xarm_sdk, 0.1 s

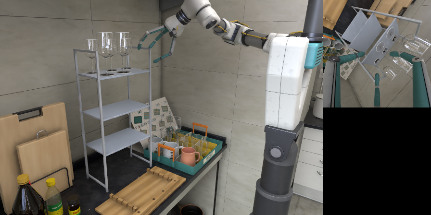R 591 17 658, 75 13 -65, 64 11 76, 89, tips 0 -51 199, 44 26 199, -44 26 199. Base. Camera -143 823 746, 60 -74 -31, -77 -63 1
arm.set_servo_cartesian([591.3, 16.7, 658.0, 130.6, 0.2, 99.7])
arm.set_gripper_position(432)
arm.move_thumb(0.0, -50.6, 199.4)
arm.move_index(43.9, 25.9, 199.4)
arm.move_middle(-43.9, 25.7, 199.2)
base.move(0.0, 0.0, 0.0)

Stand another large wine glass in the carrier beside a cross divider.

arm.set_servo_cartesian([594.8, 45.4, 691.1, 130.1, 0.0, 103.7])
arm.move_thumb(0.0, -51.0, 199.4)
arm.move_index(43.6, 25.8, 199.4)
arm.move_middle(-43.6, 25.6, 199.2)
base.move(-0.1, 0.0, 0.0)
